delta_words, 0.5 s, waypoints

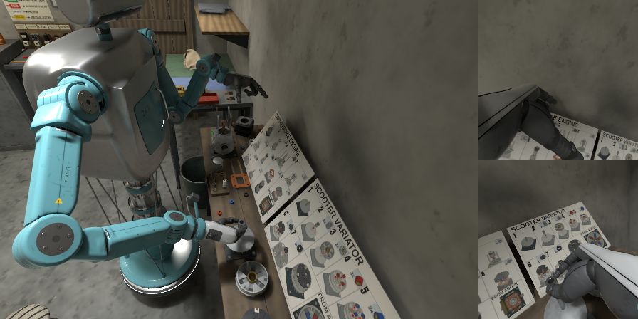R 40 685 463, 52 51 68, 79 1 -61, 7, tips 16 31 124, 16 62 125, 7 45 63. L 75 432 843, 43 40 -81, -87 -5 -49, 72, tips 15 12 123, 16 -105 124, 6 -44 74. Base. Camera 836, 4 66 75, 100 -6 0

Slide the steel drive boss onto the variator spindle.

R down 6 tipaway 0 close 7t502512497i502488496m500499502 L down 1 open 1t500500500i500500500m500500500 B500500500
